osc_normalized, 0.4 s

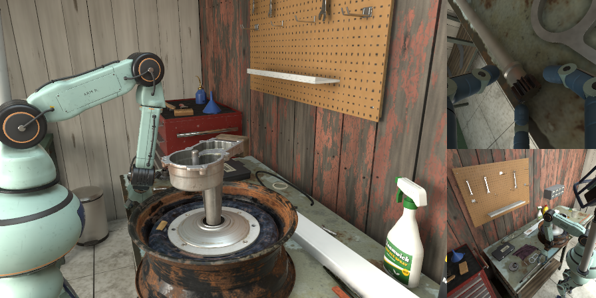R 323 209 31, 6 74 -67, -5 -67 -74, 55, tips 0 -35 147, 30 18 146, -30 18 147. Base. Camera 53 -1032 610, 45 84 -30, 88 -48 -3

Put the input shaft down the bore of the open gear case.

[-0.003, 0.042, -0.054, 0.006, -0.013, -0.069, 0.23, 0.000, 0.000, 0.000, 0.000, 0.000, 0.000, 0.000, 0.000, 0.000, 0.000, 0.000, 0.000]
